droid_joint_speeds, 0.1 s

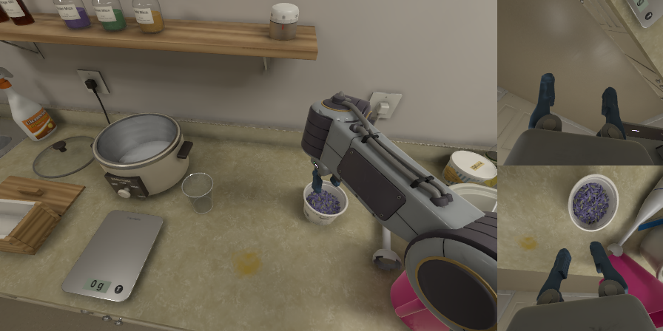R joints 137 2 10 56 63 -74 -58, 480 -277 205, 0 -9 -100, 5 -99 9, 30. L joints 156 -9 -64 97 -68 -63 4, 313 387 239, 0 0 -100, 0 -100 0, 72. Torso joints 543. Base. Camera 236 -23 595, 65 -20 -74, -29 -96 0

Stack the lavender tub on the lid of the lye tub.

[-0.48, 0.05, 0.27, -0.21, 0.09, 0.43, -0.01, 0.59, 0.01, 0.00, 0.00, 0.00, 0.00, -0.01, 0.01, 0.00, -0.002, 0.000, 0.000, 0.00]
